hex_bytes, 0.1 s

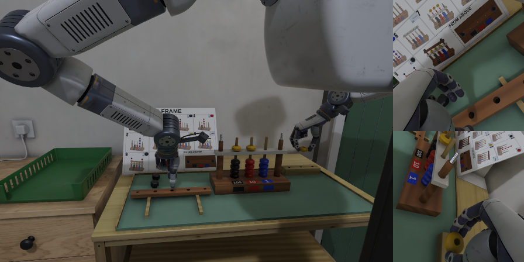R 433 267 806, 1 100 1, -96 1 28, 26, tips 15 24 124, 25 65 126, 7 66 125, -10 42 56, -22 42 51. L -74 335 651, 0 100 0, 13 0 -99, 46, tips 15 -16 124, 23 -77 125, 6 -77 125, -10 -41 66, -21 -39 60. Base. Camera 411, 0 25 97, 100 -2 0

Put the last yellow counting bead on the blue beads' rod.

86D8A57508078018E6E10800800800800800800800800800800800800800800800800800800800800800846800800800800800800800800800800800800800800800800800800
